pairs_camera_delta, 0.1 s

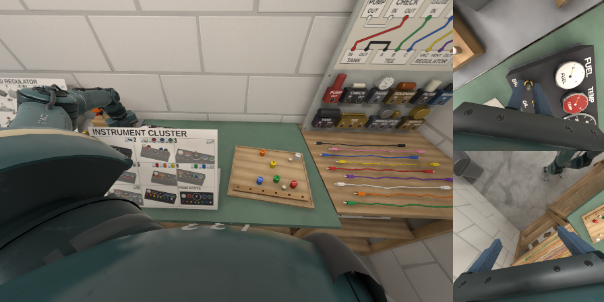R 553 150 43, 0 68 73, -86 -38 35, 110. L -458 -67 754, 0 68 73, 70 -52 48, 20. Base. Head 31 47. Camera 580, 0 -68 -73

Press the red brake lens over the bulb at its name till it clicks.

R: position x=+0 y=+0 z=+0 | L: position x=+0 y=-3 z=-4 rotation rx=-0.1 ry=+0.1 rz=+0.1 grip=+6 | base forward=+0 left=+0 turn_left=+0.0 | head pan=-0.1 tilt=-0.1
